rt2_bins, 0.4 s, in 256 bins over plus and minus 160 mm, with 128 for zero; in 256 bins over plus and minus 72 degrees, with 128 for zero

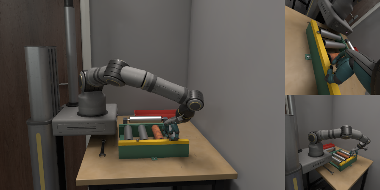R 407 -191 78, 0 0 -100, -58 82 0, 9, tips 14 24 91, 14 55 92, 6 37 63. Base. Camera 207 -1098 465, 9 97 -21, 100 -9 1

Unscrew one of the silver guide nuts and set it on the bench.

0 128 128 128 128 128 131 245 128 130 128 129 123 128 128 128 128 128 128 128
